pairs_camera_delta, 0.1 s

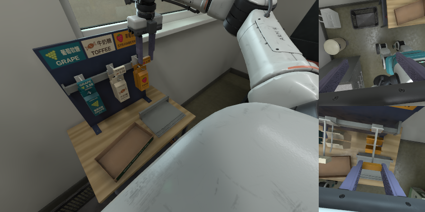R -63 -218 552, -9 61 79, 73 -50 47, 48. L -324 91 -94, 0 68 73, 72 -50 47, 128. Base. Head -44 47. Camera 620, 0 -69 -73

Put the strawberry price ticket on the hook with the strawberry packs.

R: position x=-1 y=-1 z=+1 rotation rx=+0.0 ry=-0.1 rz=+0.0 grip=+14 | L: position x=+0 y=+0 z=+0 | base forward=+0 left=+0 turn_left=+0.0
